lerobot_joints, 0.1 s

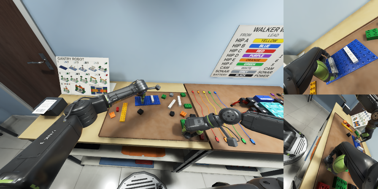R joints 31 92 -56 124 109 -41 -55, 302 -293 25, 0 1 -100, 33 94 1, 15, tips 15 26 124, 15 66 125, 7 45 63, -10 42 56, -22 42 51. L joints 74 -1 -84 60 41 -70 66, 604 -73 30, -2 0 -100, -100 3 2, 37, tips 15 -12 124, 15 -84 125, 6 -45 62, -10 -43 56, -22 -42 51. Torso joints 394. Base. Camera 101 -12 548, 73 -8 -68, -12 -99 0
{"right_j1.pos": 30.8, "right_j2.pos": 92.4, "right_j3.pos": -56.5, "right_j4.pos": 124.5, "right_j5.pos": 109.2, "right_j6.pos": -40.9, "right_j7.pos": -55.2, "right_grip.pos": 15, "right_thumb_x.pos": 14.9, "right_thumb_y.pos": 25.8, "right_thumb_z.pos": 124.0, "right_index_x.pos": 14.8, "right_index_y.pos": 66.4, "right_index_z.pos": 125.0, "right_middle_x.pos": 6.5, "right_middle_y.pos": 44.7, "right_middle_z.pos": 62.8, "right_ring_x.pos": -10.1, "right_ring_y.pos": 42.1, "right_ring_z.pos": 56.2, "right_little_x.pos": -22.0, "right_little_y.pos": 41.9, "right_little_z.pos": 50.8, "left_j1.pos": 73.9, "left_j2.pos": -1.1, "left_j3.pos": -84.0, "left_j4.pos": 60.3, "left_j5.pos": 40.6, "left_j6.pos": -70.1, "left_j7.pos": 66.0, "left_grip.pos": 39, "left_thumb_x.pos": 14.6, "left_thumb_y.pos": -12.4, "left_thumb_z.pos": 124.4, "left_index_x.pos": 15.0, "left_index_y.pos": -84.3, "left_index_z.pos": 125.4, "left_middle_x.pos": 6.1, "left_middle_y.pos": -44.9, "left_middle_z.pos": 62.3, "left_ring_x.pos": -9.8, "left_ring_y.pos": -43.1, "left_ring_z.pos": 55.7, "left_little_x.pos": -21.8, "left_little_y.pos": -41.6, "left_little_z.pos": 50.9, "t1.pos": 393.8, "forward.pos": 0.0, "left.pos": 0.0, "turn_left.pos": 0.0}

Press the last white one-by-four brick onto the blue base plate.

{"right_j1.pos": 30.8, "right_j2.pos": 92.4, "right_j3.pos": -56.4, "right_j4.pos": 124.5, "right_j5.pos": 109.2, "right_j6.pos": -41.0, "right_j7.pos": -55.1, "right_grip.pos": 0, "right_thumb_x.pos": 16.9, "right_thumb_y.pos": 47.9, "right_thumb_z.pos": 117.1, "right_index_x.pos": 18.3, "right_index_y.pos": 44.9, "right_index_z.pos": 117.9, "right_middle_x.pos": 6.5, "right_middle_y.pos": 44.2, "right_middle_z.pos": 63.3, "right_ring_x.pos": -10.6, "right_ring_y.pos": 41.6, "right_ring_z.pos": 56.9, "right_little_x.pos": -21.6, "right_little_y.pos": 41.9, "right_little_z.pos": 50.6, "left_j1.pos": 73.6, "left_j2.pos": -0.5, "left_j3.pos": -84.3, "left_j4.pos": 61.6, "left_j5.pos": 39.7, "left_j6.pos": -70.2, "left_j7.pos": 67.0, "left_grip.pos": 23, "left_thumb_x.pos": 17.1, "left_thumb_y.pos": -44.4, "left_thumb_z.pos": 117.3, "left_index_x.pos": 17.5, "left_index_y.pos": -53.0, "left_index_z.pos": 119.8, "left_middle_x.pos": 6.1, "left_middle_y.pos": -44.9, "left_middle_z.pos": 62.7, "left_ring_x.pos": -9.9, "left_ring_y.pos": -43.3, "left_ring_z.pos": 55.5, "left_little_x.pos": -21.2, "left_little_y.pos": -41.2, "left_little_z.pos": 50.8, "t1.pos": 393.6, "forward.pos": 0.0, "left.pos": 0.0, "turn_left.pos": 0.0}
